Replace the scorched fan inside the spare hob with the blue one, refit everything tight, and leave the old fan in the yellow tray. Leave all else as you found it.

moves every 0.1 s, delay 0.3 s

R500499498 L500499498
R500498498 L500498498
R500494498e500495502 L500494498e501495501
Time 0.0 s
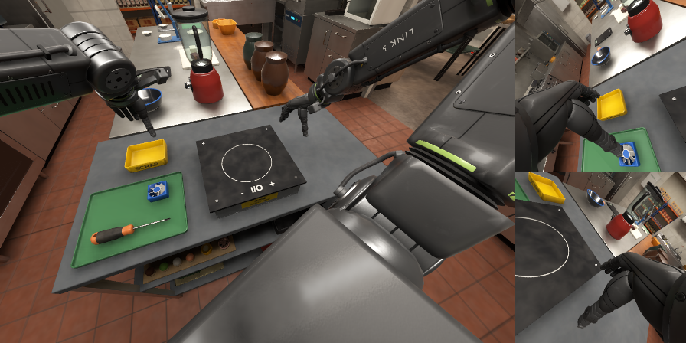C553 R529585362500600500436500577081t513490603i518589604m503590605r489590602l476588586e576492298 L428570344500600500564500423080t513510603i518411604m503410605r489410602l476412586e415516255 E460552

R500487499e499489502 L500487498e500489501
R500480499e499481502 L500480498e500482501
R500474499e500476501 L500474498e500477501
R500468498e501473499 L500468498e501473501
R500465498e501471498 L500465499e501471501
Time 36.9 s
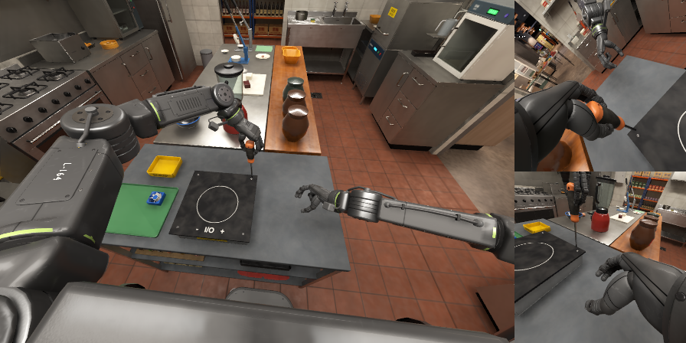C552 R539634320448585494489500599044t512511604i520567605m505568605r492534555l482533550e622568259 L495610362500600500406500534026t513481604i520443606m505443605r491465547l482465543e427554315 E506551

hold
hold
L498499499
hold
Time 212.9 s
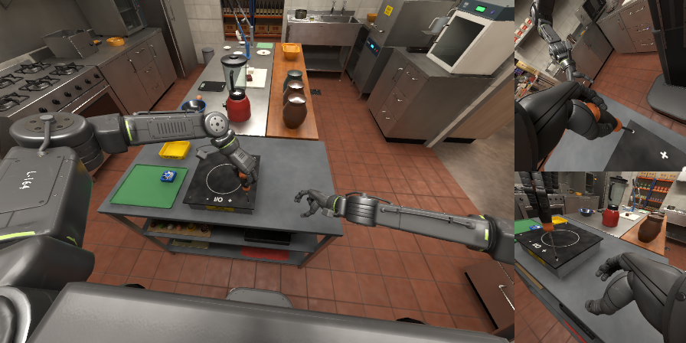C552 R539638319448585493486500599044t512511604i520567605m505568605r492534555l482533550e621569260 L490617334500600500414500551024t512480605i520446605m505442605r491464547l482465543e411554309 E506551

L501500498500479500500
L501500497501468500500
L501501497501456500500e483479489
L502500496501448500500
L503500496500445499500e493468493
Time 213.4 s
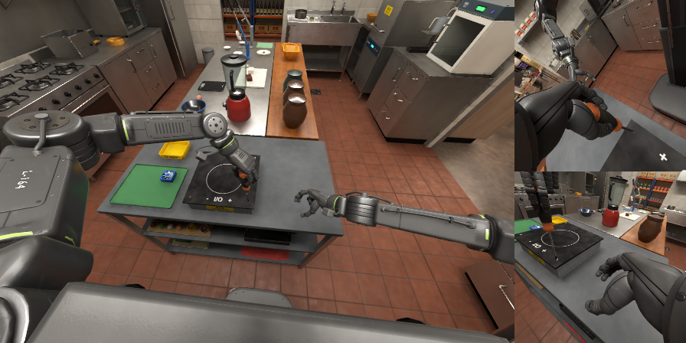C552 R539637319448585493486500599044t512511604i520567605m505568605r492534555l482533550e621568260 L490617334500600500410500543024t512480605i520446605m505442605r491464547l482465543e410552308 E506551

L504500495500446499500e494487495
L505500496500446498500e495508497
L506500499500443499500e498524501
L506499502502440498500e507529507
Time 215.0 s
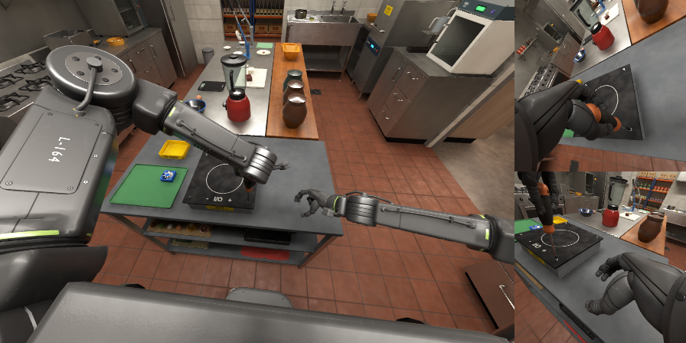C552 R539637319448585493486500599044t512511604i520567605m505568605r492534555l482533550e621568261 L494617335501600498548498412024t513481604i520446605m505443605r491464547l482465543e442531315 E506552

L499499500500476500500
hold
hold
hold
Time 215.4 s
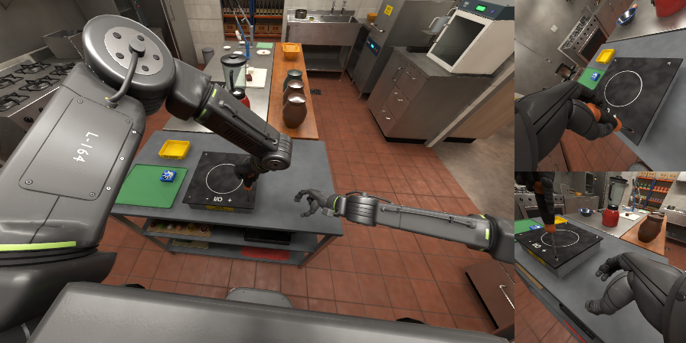C552 R539637319448585493486500599044t512511604i520567605m505568605r492534555l482533550e621568260 L493617337500600500589500455024t513481604i520446605m505443605r491464547l482465543e458525313 E506552

hold
L499498498500502500500
L499497498500503500500e503494497
L498494499500505500500e503492496
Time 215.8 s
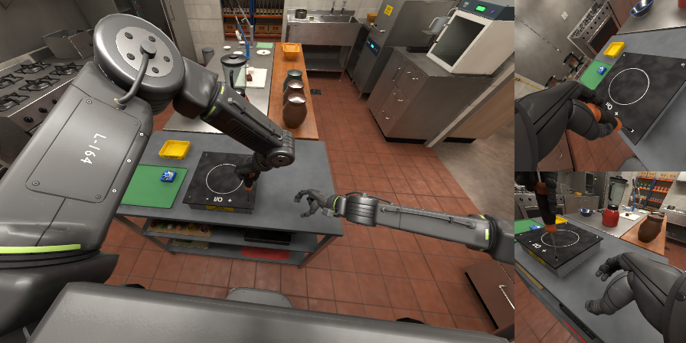C552 R539637319448585493486500599044t512511604i520567605m505568605r492534555l482533550e621569260 L493617337500600500593500464024t513481604i520446605m505443605r491464547l482465543e460525312 E506551

L498493499500507500500
L498493498500515500500
L497496497500526500500
L496498498500542500500
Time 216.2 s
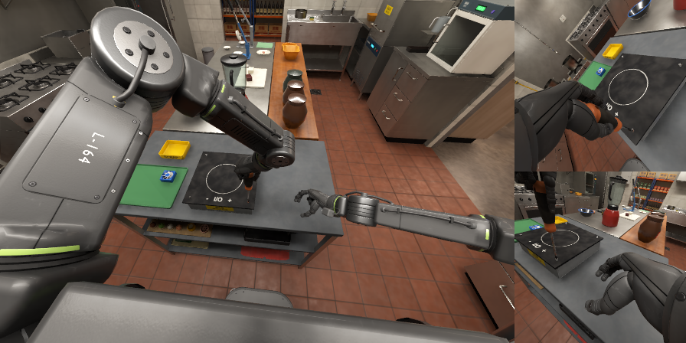C552 R539637318448585493486500599044t512511604i520567605m505568605r492534555l482533550e621568260 L493616337500600500592500461024t513481604i520446605m505443605r491464547l482465543e461523311 E506551

L496499497499557500500e461496502
L496499496499567500500e442505505
L497499496500571499500e429512504
L497499496500573499500e417523500
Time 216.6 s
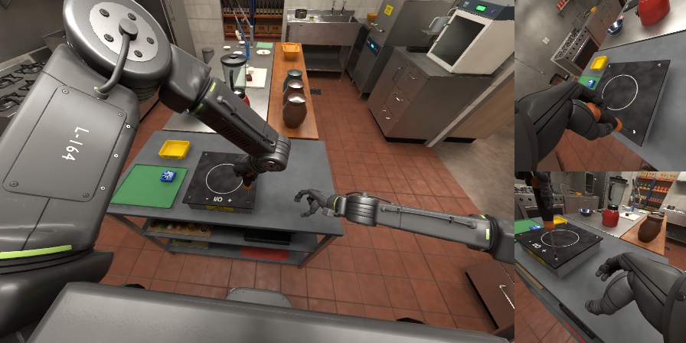C552 R539637319448585493486500599044t512511604i520567605m505568605r492534555l482533550e621568260 L493615337500600500575500434024t513481604i520446605m505442605r491464547l482465543e458520310 E506552

L497499495500573499500e409535494
L497498496501573499500e408545487
L495499497501573499500e417545481
L494499498501571499500e438535480
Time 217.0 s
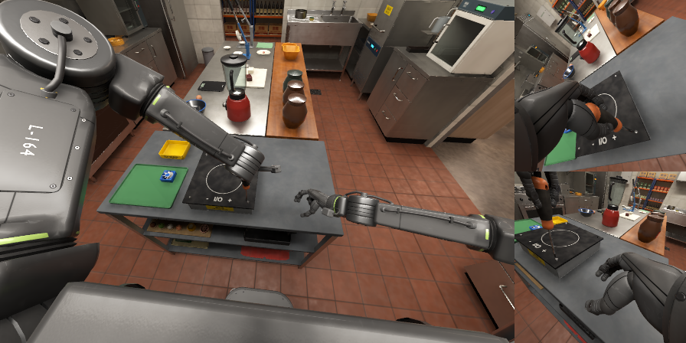C552 R539637319448585493486500599044t512511604i520567605m505568605r492534555l482533550e621568260 L492615336499600498506498400024t513481604i520446605m505442605r491464547l482465543e439522312 E506551

L495499497501568498500e465508484
L497498499501560497500e490487491
L499497501502551496500e499492497
L500496504502543496500e493515499
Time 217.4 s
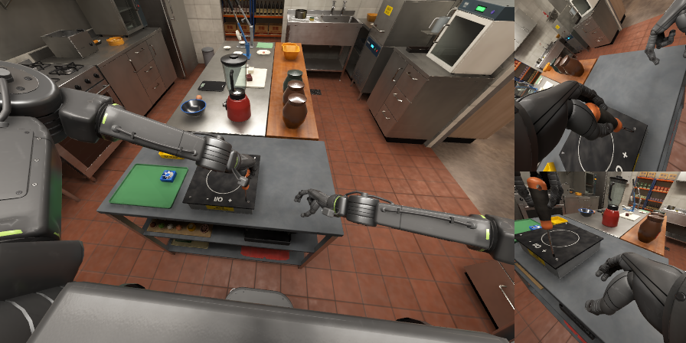C552 R539637319448585493486500599044t512511604i520567605m505568605r492534555l482533550e621568260 L492615334497600498433496426024t513481604i520446605m505442605r491464547l482465543e413535307 E506551

L500497503501541497500e486542500
L498498500500550498500
L496498497500559498500
L497498496500558498500
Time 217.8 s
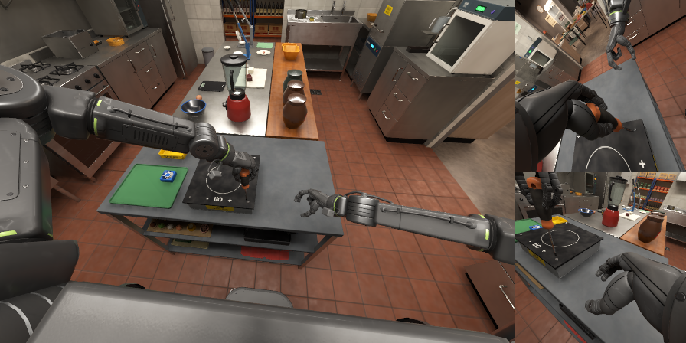C552 R539637319448585493486500599044t512511604i520567605m505568605r492534555l482533550e621568260 L491615335498600500403498474024t513481604i520446605m505442605r491464547l482465543e409534305 E506551

L499498495499549497500
L500498496500532498500
L500498497500517499500t500480494i498508497m501511496
hold
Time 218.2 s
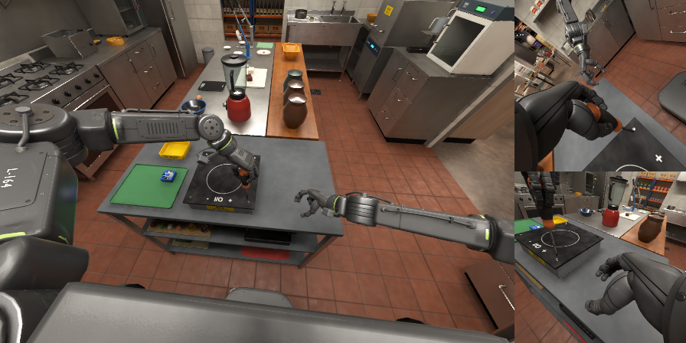C552 R539637319448585493486500599044t512511604i520567605m505568605r492534555l482533550e621568260 L490615334499600501405499533024t513481604i520446605m505442605r491464547l482465543e409549307 E506552

hold
L499500499500501500500
hold
hold
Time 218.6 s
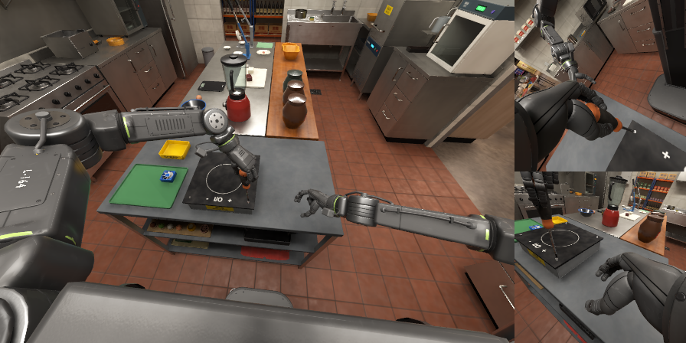C552 R539637318448585493486500599044t512511604i520567605m505568605r492534555l482533550e621568260 L490615334500600500414500552024t512481604i519445605m506442605r491464547l482465543e411552309 E506551

L500501498
L499502498
L499504498500499501500
L499504498
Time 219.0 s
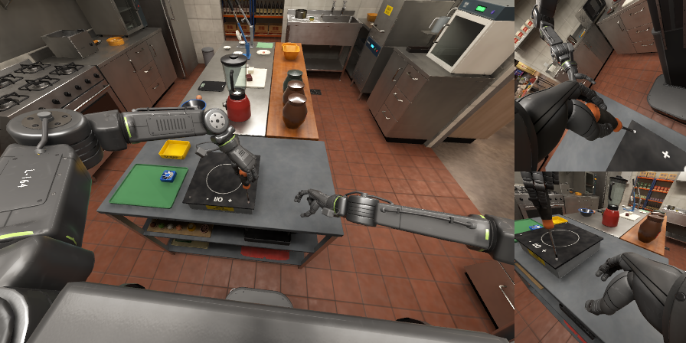C552 R539637318448585493486500599044t512511604i520567605m505568605r492534555l482533550e621568260 L490615334500600500415500552024t512481604i519445605m506442605r491464547l482465543e412553309 E506552

hold
L500501499500500500500
hold
hold
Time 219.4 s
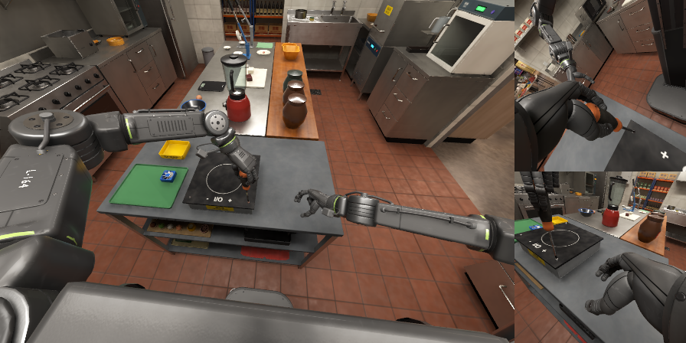C552 R539637318448585493486500599044t512511604i520567605m505568605r492534555l482533550e621568260 L490616334499600500414499551024t512481604i519445605m506442605r491464547l482465543e412553309 E506552

hold
L499500499
L499501499
hold
Lt502480494i499507498
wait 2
L500500498500496500500
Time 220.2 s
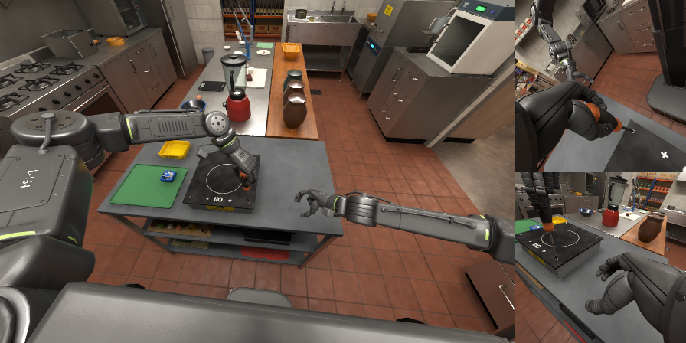C552 R539637319448585493486500599044t512511604i520567605m505568605r492534555l482533550e621568260 L490617334500600500414500552024t512481604i519445605m506442605r491464547l482465543e412554309 E506551

L500500498500490500500
L500500497500479500500e488492494
L501500497500468500500
L501500497501455500500
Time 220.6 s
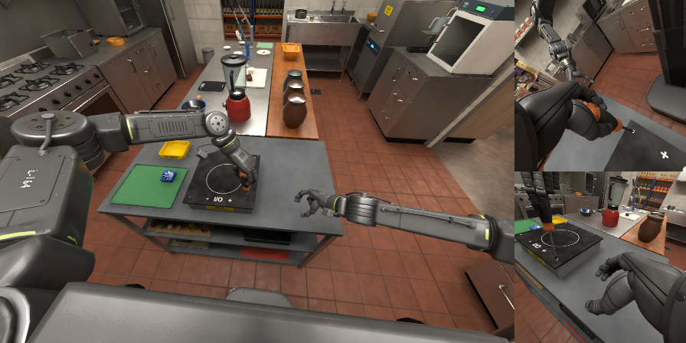C552 R539637319448585493486500599044t512511604i520567605m505568605r492534555l482533550e621568260 L490617334500600500414500551024t513481604i519445605m506442605r491464547l482465543e412554309 E506552

L502500497501447500500e489468491
L503500497500445499500e494465493
L504500496500448499500e497482496
L504500496500448498500e493506496
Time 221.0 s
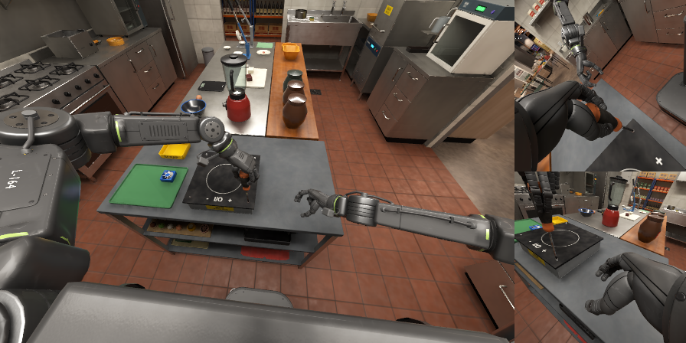C552 R539637319448585493486500599044t512511604i520567605m505568605r492534555l482533550e621568260 L490617334498600500403498522024t513481604i519445605m506442605r491464547l482465543e408550307 E506552

L505500498500445499500
L504500501501440499500
L504499503502438499500e517525513
L504499504503436499500e529517519
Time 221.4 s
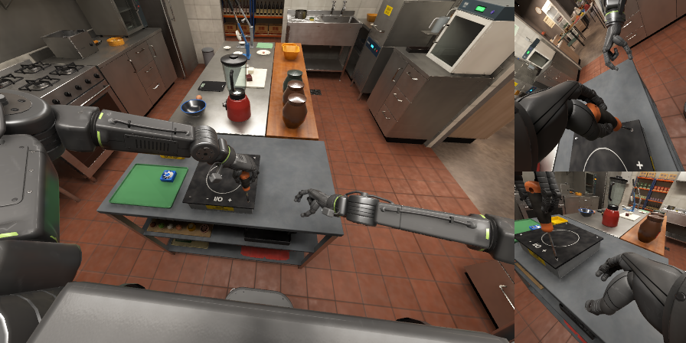C552 R539637319448585493486500599044t512511604i520567605m505568605r492534555l482533550e621568261 L491617333498600499407497464024t513481604i519445605m506442605r491464547l482465543e405543305 E506552

L504499504503436499500e544500524
L504499504502437500500e556485526
L503500503501437500500e571459524
L501500504501437501500e582444518
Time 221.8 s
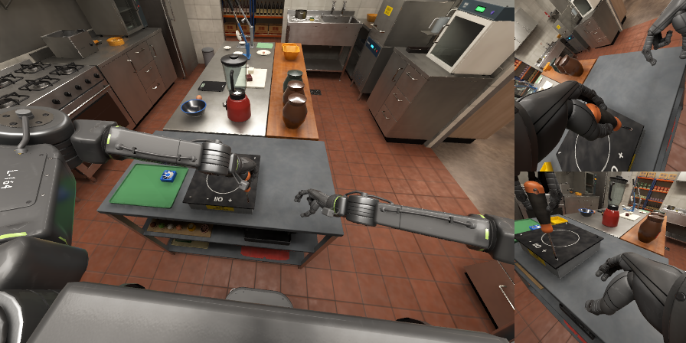C552 R539637319448585493486500599044t512511604i520567605m505568605r492534555l482533550e621568261 L493617333499600498448497415024t513481604i519446605m506443605r491464547l482465543e409550307 E506551

L499499504502437502500e586441509
L497499505502437502500e581451501
L497499505501437502500e574464495
L496499504501440502500e561477493
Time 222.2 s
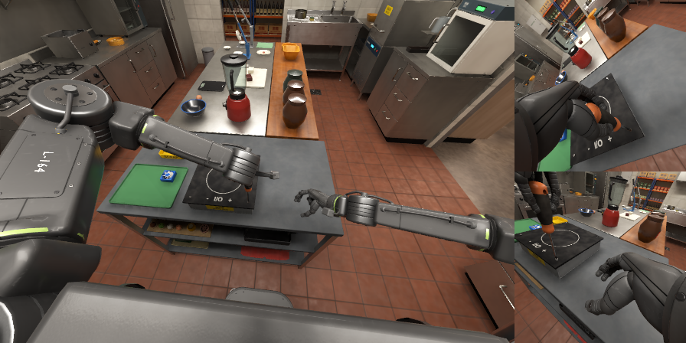C552 R539637319448585493486500599044t512511604i520567605m505568605r492534555l482533550e621568260 L494617334502600498514497401024t513481604i519446605m506443604r491464547l482465543e428541315 E506552

L497499503500445501500e550485492
L498499501500458501500e536493494
L499499500500474500500
hold
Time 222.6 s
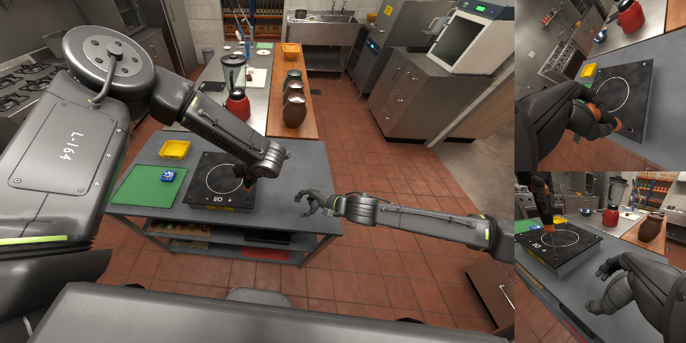C552 R539637319448585493486500599044t512511604i520567605m505568605r492534555l482533550e620568261 L493617336501600499574499432024t513481604i519446605m506443605r491464547l482465543e451527314 E506551

hold
hold
Lt503479494m499511496
hold
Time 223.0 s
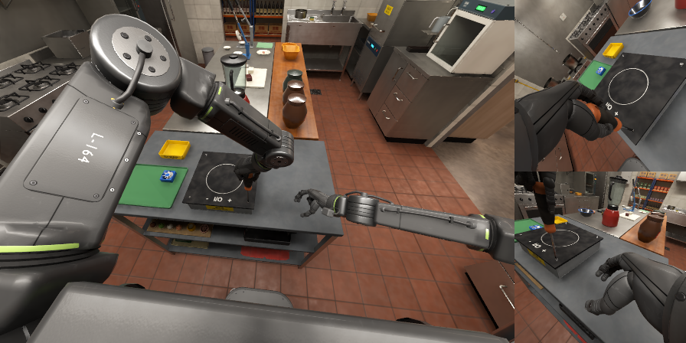C552 R539637319448585493486500599044t512511604i520567605m505568605r492534555l482533550e621568260 L493617337500600500593499463024t513481604i519446605m506442605r491464547l482465543e459525312 E506551

L499499499500502500500
L499499499500505500500e504494497
L499497499500506500500e506490495
L499494499500505500500
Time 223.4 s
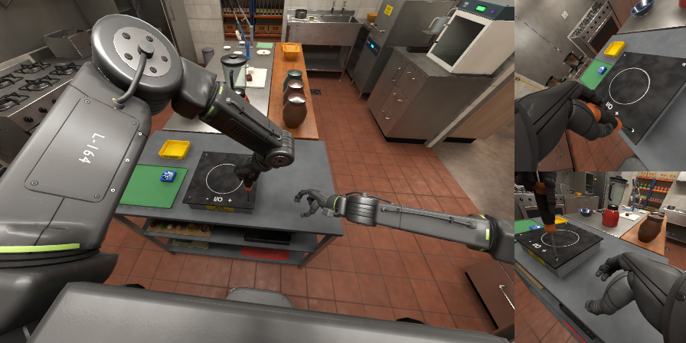C552 R539637319448585493486500599044t512511604i520567605m505568605r492534555l482533550e621568260 L493617337500600500593500464024t513481604i519445605m506443605r491464547l482465543e460525312 E506552

L499490499e504488494
L498486498
L493484499500508500500
L484486500500522500500t500480494i500507498
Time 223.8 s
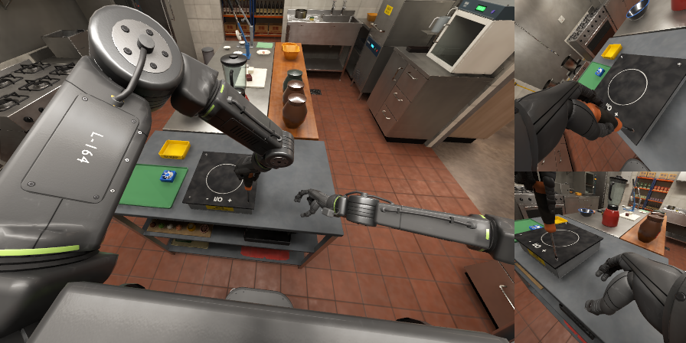C552 R539637318448585493486500599044t512511604i520567605m505568605r492534555l482533550e621568260 L493616337500600500591500460024t514481604i519445605m505443605r491464547l482465543e461523311 E506551

L474489501500537500500e461481495
L465492502500549500500e442484495
L460495501500557500500e423493494
L459496500499561499500e403507490
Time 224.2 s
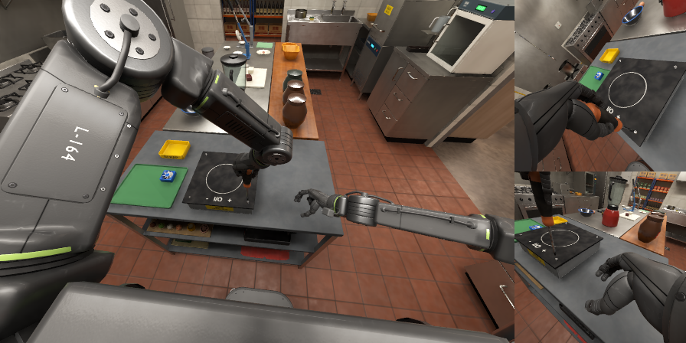C552 R539637319448585493486500599044t512511604i520567605m505568605r492534555l482533550e620568260 L491612337500600500588500452024t514481604i519445605m505443605r491464547l482465543e458518309 E506552

L459497499500562499500e387525482
L459496500500563499500e380539469
L459497500501563499500e385547455
L458497501501563500500e400548445
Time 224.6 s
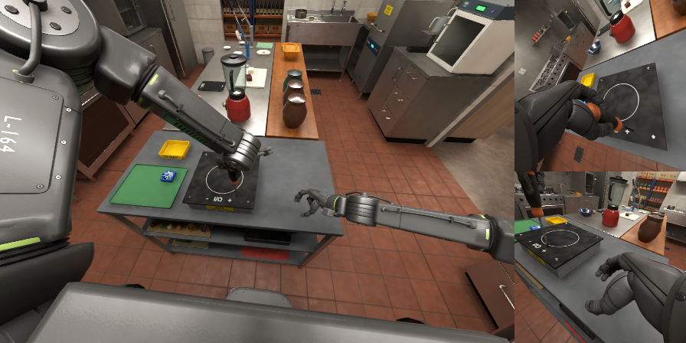C552 R539637319448585493486500599044t512511604i520567605m505568605r492534555l482533550e621568260 L480610338500600499546499411024t514481604i521446605m505442605r491464547l482465543e436514308 E506552

L460498501502559500500e423541445
L464498502502554499500e449524454
L468499503502548499500e469514466
L471498504502545499500e478516475
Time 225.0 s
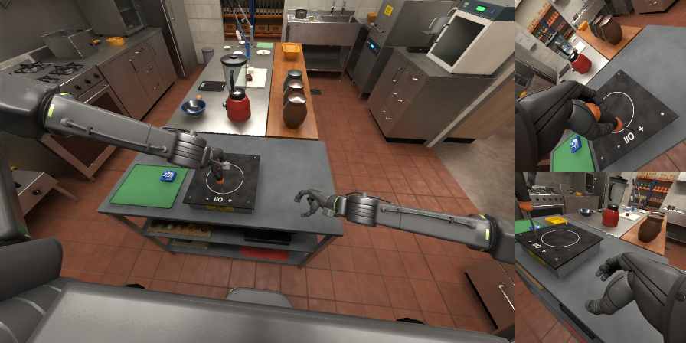C552 R539637318448585493486500599044t512511604i520567605m505568605r492534555l482533550e621568260 L468610338500600497478497402024t514481604i521445605m505442605r491464547l482465543e400527296 E506551

L472499505502544499500e482527482
L472499503502545499500e486534488
L469500502501550499500e492534496
L465500501500556498500e501525507
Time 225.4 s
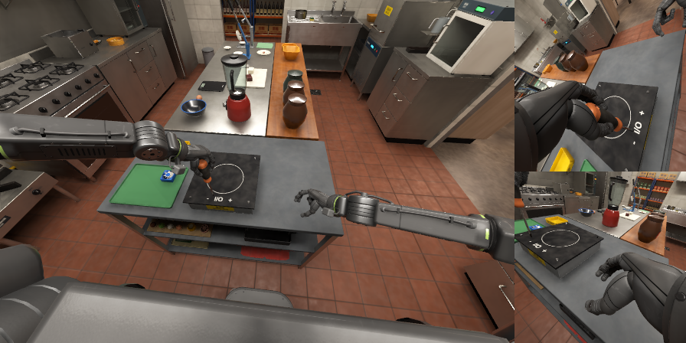C552 R539637319448585493486500599044t512511604i520567605m505568605r492534555l482533550e621568261 L457610339498600498429497429024t514481604i521445605m505442605r491464547l482465543e386534283 E506552

L464500500500561497500e508517516
L464500501500563497500e516507525
L468500501500559498500e520502529
L471500501500552499500e521498528
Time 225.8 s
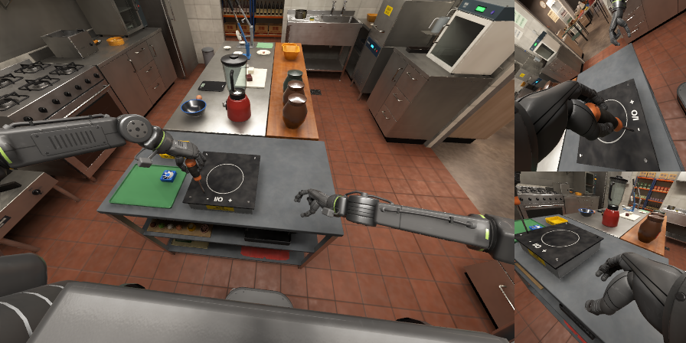C552 R539637319448585493486500599044t512511604i520567605m505568605r492534555l482533550e621568261 L446610341497600499403497474024t514481604i521445605m505442605r491464547l482465543e382544280 E506551

L475500500500546499500e526485531
L480499499500534500500e525476526
L487498499500521501500e520477519
hold
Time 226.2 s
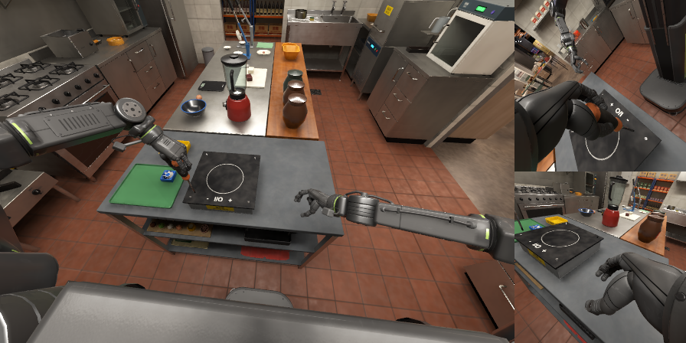C552 R539637319448585493486500599044t512511604i520567605m505568605r492534555l482533550e621568260 L435611341500600500407500538024t514481604i521445605m505442605r491464547l482465543e387546287 E506552

hold
hold
hold
hold
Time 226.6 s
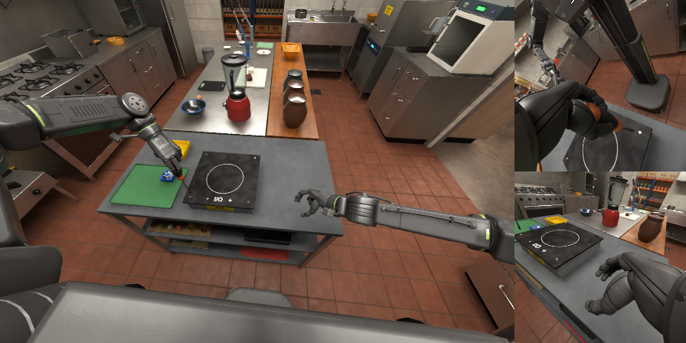C552 R539637318448585493486500599044t512511604i520567605m505568605r492534555l482533550e621568260 L430611341501600500422500563024t514481604i521445605m505442605r491464547l482465543e393540293 E506552

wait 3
L502499498
hold
hold
Lt499480494
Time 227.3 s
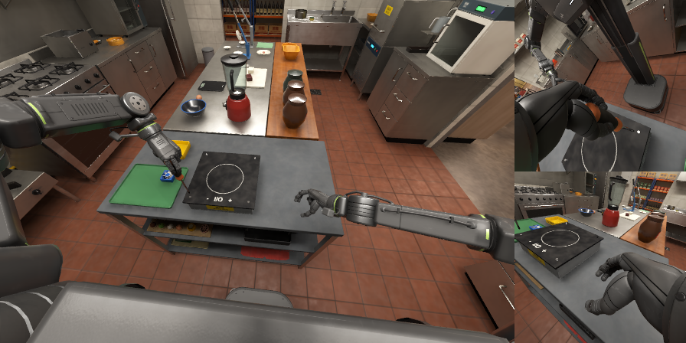C552 R539637319448585493486500599044t512511604i520567605m505568605r492534555l482533550e621568260 L430611342500600500423500564024t514481604i521445605m505442605r491464547l482465543e393539294 E506551

hold
L500499499
hold
L500500499
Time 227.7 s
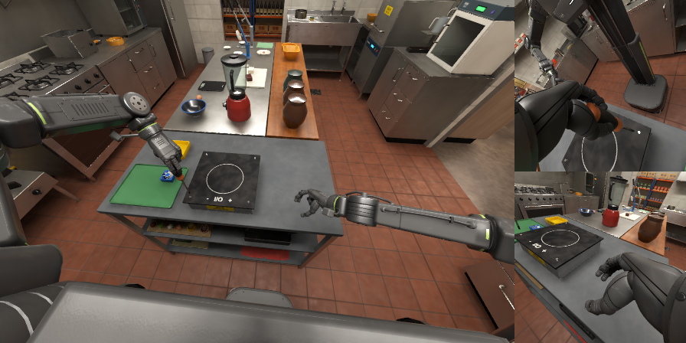C552 R539637319448585493486500599044t512511604i520567605m505568605r492534555l482533550e621568260 L430611341500600500423500564024t513481604i521446605m505442605r491464547l482465543e393539294 E506552

L498504498
L497509497
L495512496
L495512496
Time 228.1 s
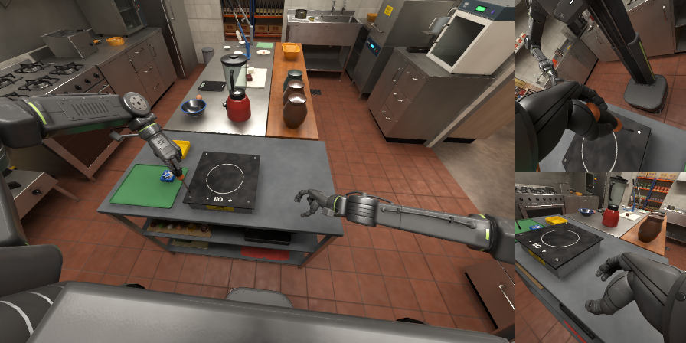C552 R539637319448585493486500599044t512511604i520567605m505568605r492534555l482533550e621568260 L430611342500600500423500564024t512480604i521446605m505442605r491464547l482465543e393539294 E506552

L496509496
hold
hold
hold
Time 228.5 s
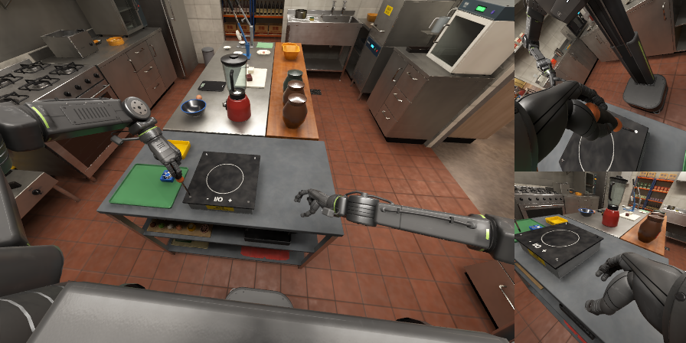C552 R539637319448585493486500599044t512511604i520567605m505568605r492534555l482533550e621568260 L429614341500600500423500564024t512480604i521446605m505442605r491464547l482465543e393541294 E506552

Lt502480494i498507498
L501500499
L501502499500501499500
L501504499
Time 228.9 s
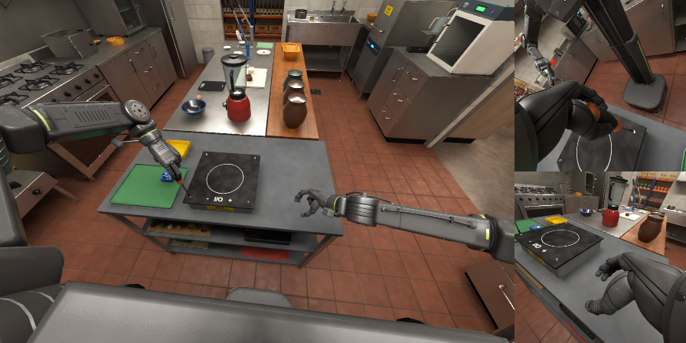C552 R539637319448585493486500599044t512511604i520567605m505568605r492534555l482533550e621568260 L428616341500600500423500564024t512480604i521446605m505442605r491464547l482465543e393542293 E506552

L501505499
hold
hold
L500500498
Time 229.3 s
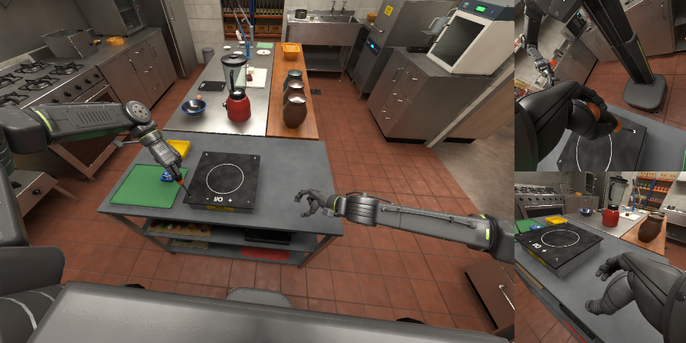C552 R539637319448585493486500599044t512511604i520567605m505568605r492534555l482533550e621568260 L428617341500600500423500564024t513480604i520445605m505442605r491464547l482465543e393542294 E506552

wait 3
L502500500500495500500e497507498
L504500501500489500500e494509495
L505501501500479500500e489509489
L505501501500468500500e482512480
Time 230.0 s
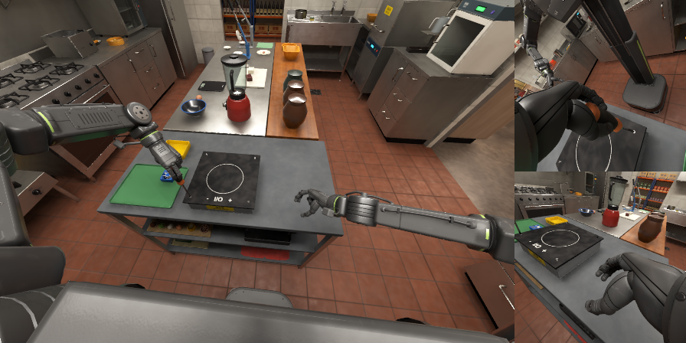C552 R539637319448585493486500599044t512511604i520567605m505568605r492534555l482533550e621568261 L428617341501600500424500564024t513480604i520445605m505442605r491464547l482465543e393543294 E506552

L503501501501456500500e475514470
L501501500501447500500
L500500500501441499500
L500500499501438499500
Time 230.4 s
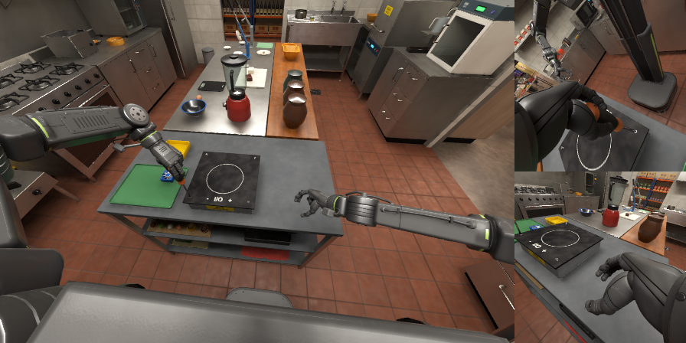C552 R539637319448585493486500599044t512511604i520567605m505568605r492534555l482533550e621568260 L430618341500600500413500549024t514480604i520445605m505442605r491464547l482465543e390545291 E506551

L500500499501437499500
L500500499501437499500t499481495e481509461
L501500499501438499500
L502500499501438499500
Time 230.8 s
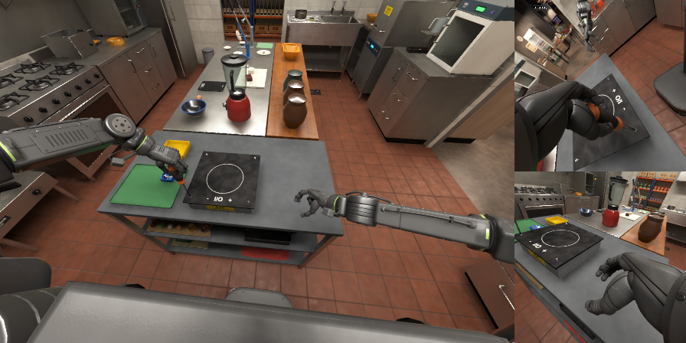C552 R539637319448585493486500599044t512511604i520567605m505568605r492534555l482533550e621568261 L430618342498600500400498490024t514480604i520445605m505442605r491464547l482465543e381548278 E506552

L502500499502438499500
L502500500503438499500
L501500501503437499500
L500500501503437500500
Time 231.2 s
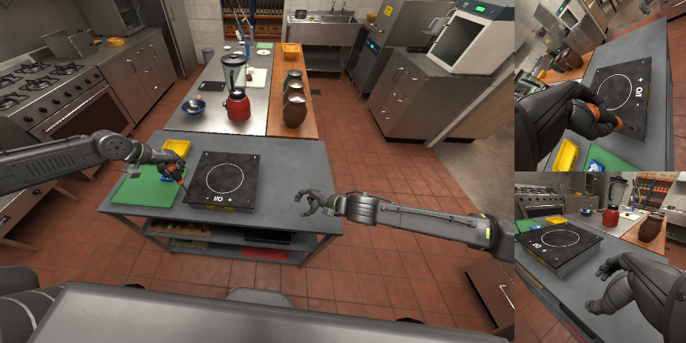C552 R539637319448585493486500599044t512511604i520567605m505568605r492534555l482533550e621568261 L430617342498600498429497429024t513480604i520445605m506442605r491464547l482465543e376550268 E506552

L499500501503436500500
L499500501502437501500
L500500500502443501500t502480494
L502501500501450501500e530478549
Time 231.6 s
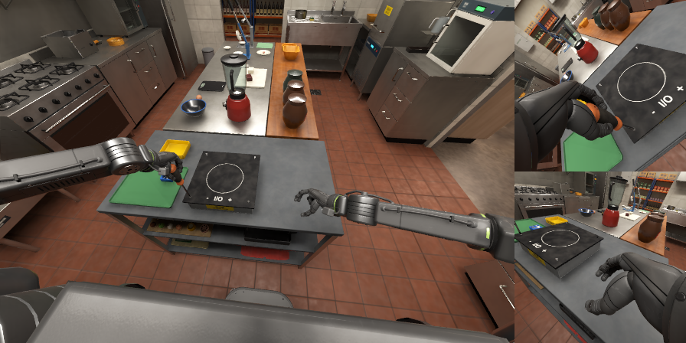C552 R539637319448585493486500599044t512511604i520567605m505568605r492534555l482533550e621568261 L430617342500600498490498401024t512480604i520445605m506442605r491464547l482465543e376551269 E506552

L501501499500455501500e537458550
L499500499500456502500e545445550
L496499499500458503500e548448544
L495499499500468503500e537464530
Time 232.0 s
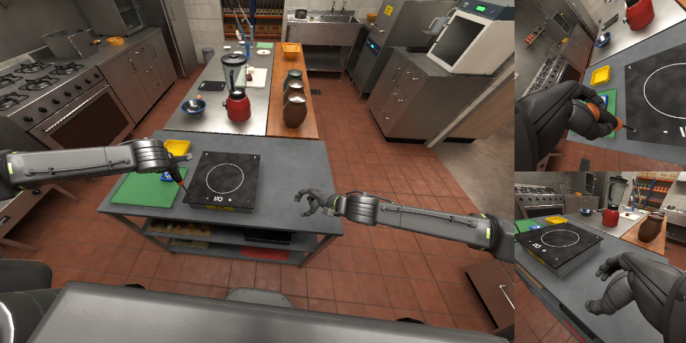C552 R539637319448585493486500599044t512511604i520567605m505568605r492534555l482533550e621568261 L431617342501600499551499414024t513480604i520445605m506442605r491464547l482465543e382549281 E506552

Le523480517
hold
hold
L498500498
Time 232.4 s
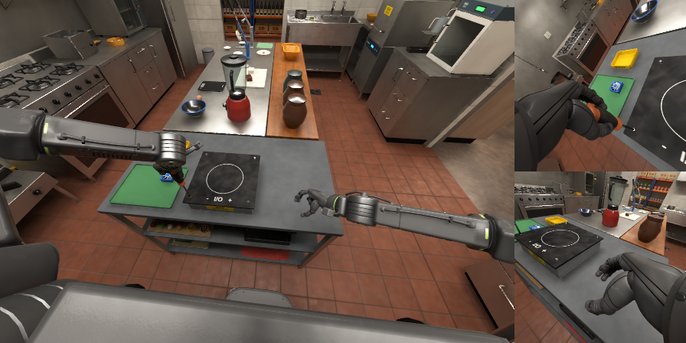C552 R539637319448585493486500599044t512511604i520567605m505568605r492534555l482533550e621568261 L431618342501600500583500444024t513480604i520445605m505442605r491464547l482465543e395534294 E506551

hold
L499499499
L500496499500502500500
L500493499500505500500
